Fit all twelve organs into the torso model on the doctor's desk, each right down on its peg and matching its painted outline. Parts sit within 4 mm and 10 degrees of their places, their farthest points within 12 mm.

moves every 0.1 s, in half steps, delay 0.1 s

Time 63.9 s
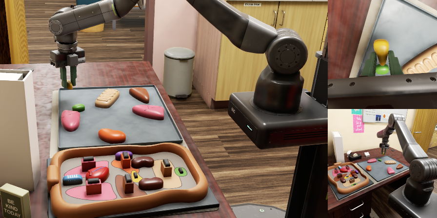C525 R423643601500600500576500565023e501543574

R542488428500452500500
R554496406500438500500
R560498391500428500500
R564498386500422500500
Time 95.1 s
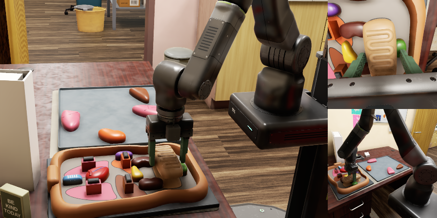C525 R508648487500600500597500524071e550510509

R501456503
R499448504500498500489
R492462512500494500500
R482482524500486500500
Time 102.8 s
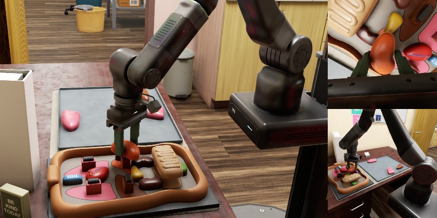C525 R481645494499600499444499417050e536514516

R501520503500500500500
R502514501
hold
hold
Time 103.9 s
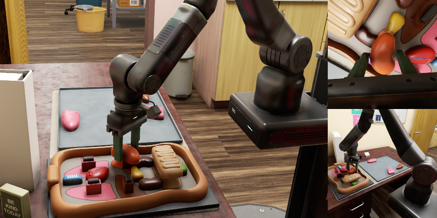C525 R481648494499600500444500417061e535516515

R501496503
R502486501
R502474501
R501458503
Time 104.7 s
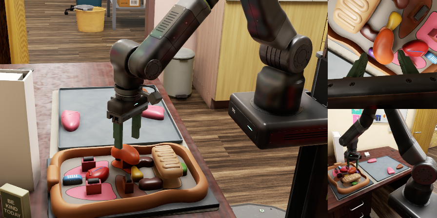C525 R482639496499600500444499417061e539511519

R503498587500512500500
R505498613500514500500
R507500626500514500500
R508500633500516500500
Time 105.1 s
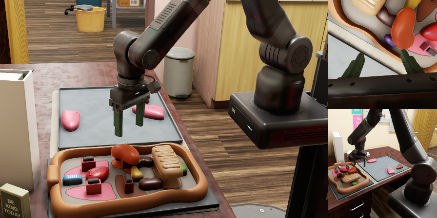C525 R482638513499600500437499422074e539507528

R507500635500518500500
R507498635500518500500
R507498635502516501500
R508500637503516499500
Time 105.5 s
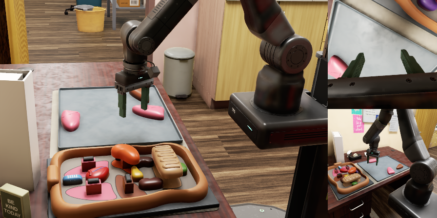C525 R483638542499600499428499431074e537503543

R507500635500516500500
R507500635500518500500
R507500635502518501500
R507506635502516501500
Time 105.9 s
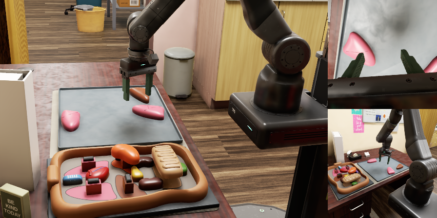C525 R485638572500600499420499441074e535503559

R507514635503516499500
R506530630503516499500
R505542621502516501500
R503546600502512501500
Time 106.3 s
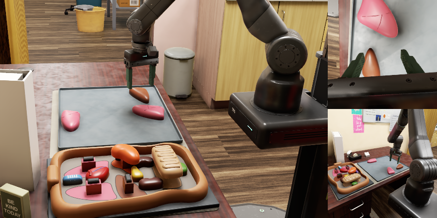C525 R486642601500600499413499451074e531506575

R503542575502508501500
R503530543502506501500
R502514520
hold
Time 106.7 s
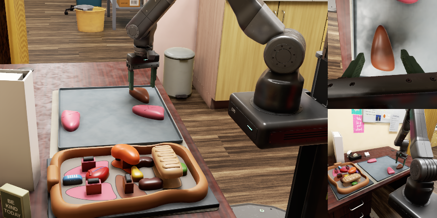C525 R487651618500600499409499458074e526514587

R500500500
hold
hold
R503498499
hold
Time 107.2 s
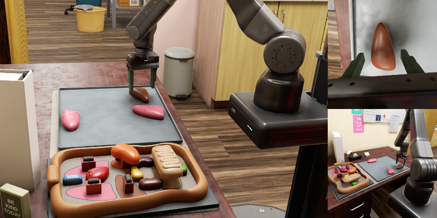C525 R487651619500600500409500458074e525514588

R503498497
R504498495
hold
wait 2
R501510498
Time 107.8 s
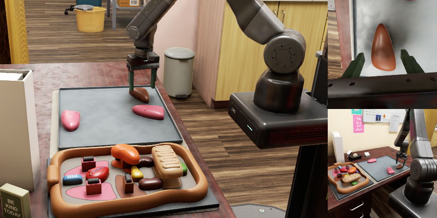C525 R487651618500600500409500458074e526514587

R501524496501500498500
R503530497
R503526499
R503518499
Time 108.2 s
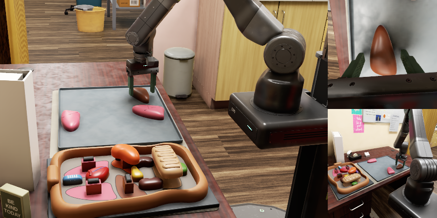C525 R487657618501600500409501458074e523517588

R503510499
hold
R503500499
R501498498500500500460
R501498498500500500460
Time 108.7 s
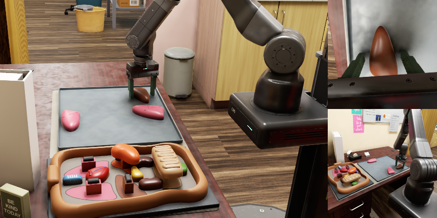C525 R487659618501600500409500458074e521519589

R503498499500500500460
R503498499500500500460
R503498499500500500490
R503498499500500500490
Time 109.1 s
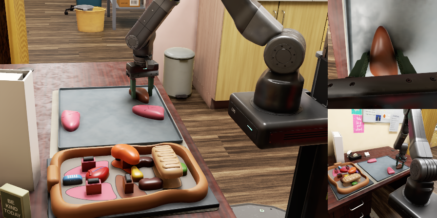C525 R487659618501600500409500458055e521519589

R503498499500500500490
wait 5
R503490499
R503476499
R503444499
R501418496
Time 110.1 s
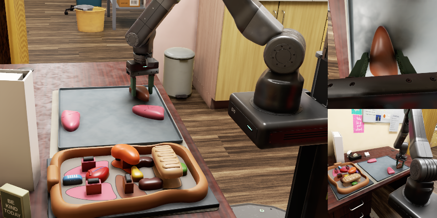C525 R487655618501600500409501458055e522518588

R502412486500508500500
R501422471500518500500
R499448445500532500500
R497476417500548500500
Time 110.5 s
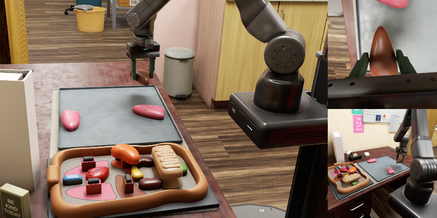C525 R487638614501600500406500467055e533507583

R499492392500562500500
R498496377500570500500
R499498372499576502500
R500498370499578502500
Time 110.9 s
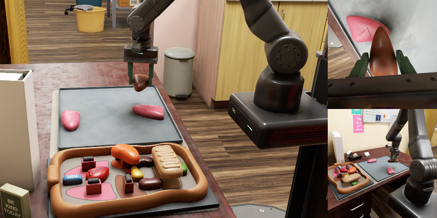C525 R486637590501600500401501514055e535503570

R499498367500578500500
R499500367498578499500
R498500369497578501500
R498498369499578502500
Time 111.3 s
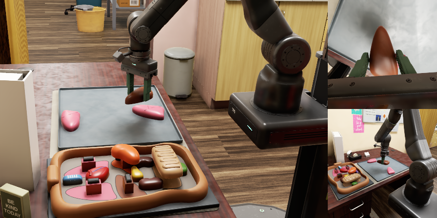C525 R486637561500600500426500567055e537502554

R498498369500578500500
R498500369498576499500
R498500369497576501500
R496498368497578501500
